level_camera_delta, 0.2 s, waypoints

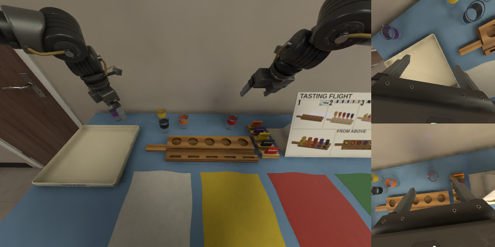R 282 253 454, -5 85 52, 100 2 6, 91. L -299 319 430, -1 98 18, 74 13 -66, 110. Base. Head 0 43. Camera 1346, 0 68 73, 100 0 0

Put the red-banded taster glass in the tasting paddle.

R493525509496503499500 L477510520504484497497 B500500500 E499500
